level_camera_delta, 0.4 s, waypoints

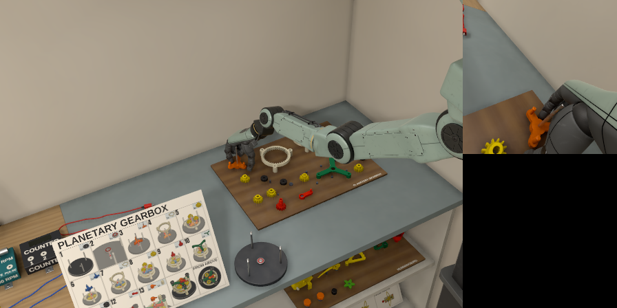R -62 1243 1448, -5 100 -7, -81 0 59, 41, tips 20 15 149, 19 97 150, 8 53 89, -13 48 80. Base. Camera 1271, -5 64 77, 100 8 0

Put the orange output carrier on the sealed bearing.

R500500500500500500493t500505500i500495500m500500500r500501500 B500500500
